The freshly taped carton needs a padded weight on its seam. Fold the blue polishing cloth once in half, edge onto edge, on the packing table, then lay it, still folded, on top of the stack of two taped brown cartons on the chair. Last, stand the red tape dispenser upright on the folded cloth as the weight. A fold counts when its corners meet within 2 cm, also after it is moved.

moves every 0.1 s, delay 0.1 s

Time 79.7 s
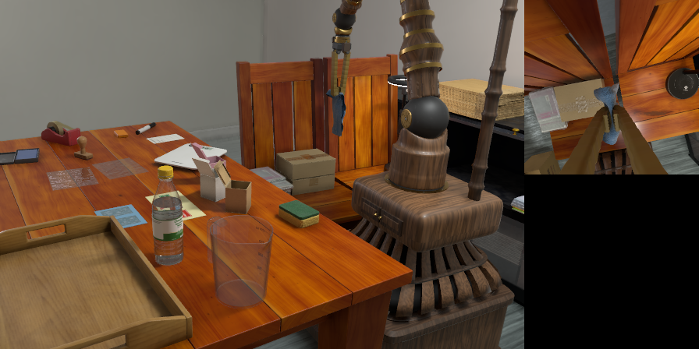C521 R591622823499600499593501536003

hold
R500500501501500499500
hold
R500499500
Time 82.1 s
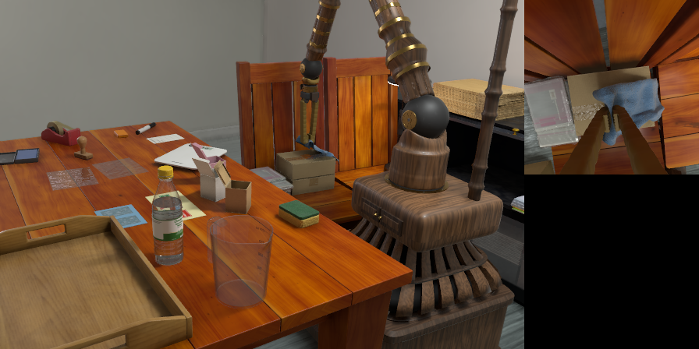C521 R553674802501600500591499542003

R472514487
R474513488
R482516492
R490519496
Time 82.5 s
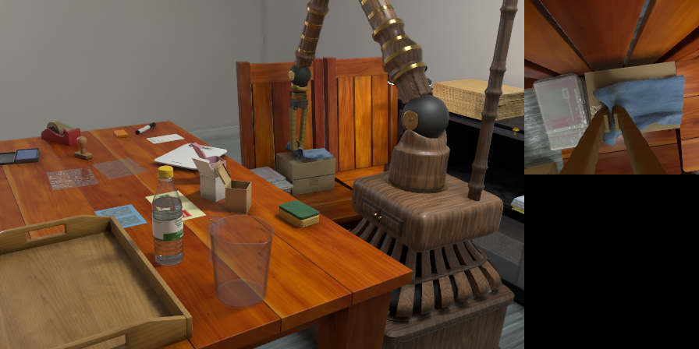C521 R543681797501600500591499541003

R497518499
R500514500
R501507500
hold
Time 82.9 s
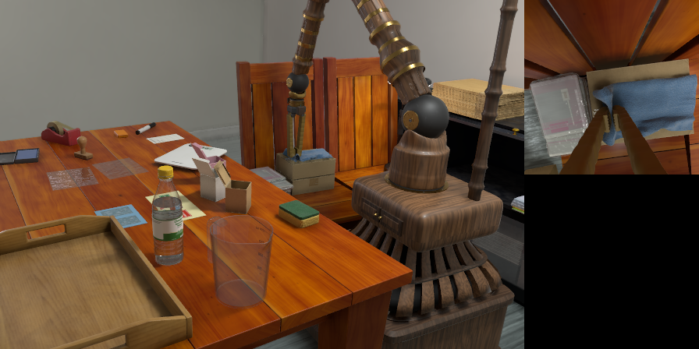C521 R542687797500600500591500541003

hold
hold
R500500500500500500525
hold
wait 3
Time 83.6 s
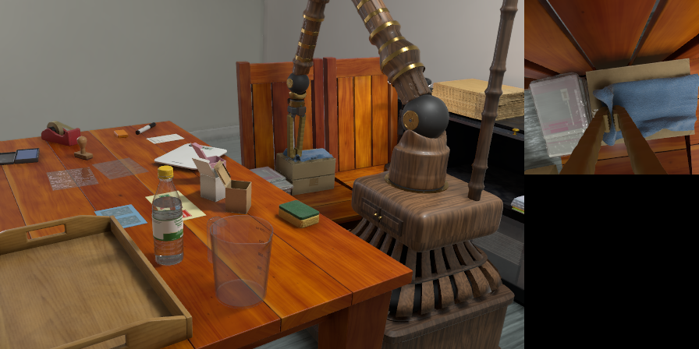C521 R542687797500600500591500541007

hold
hold
hold
hold
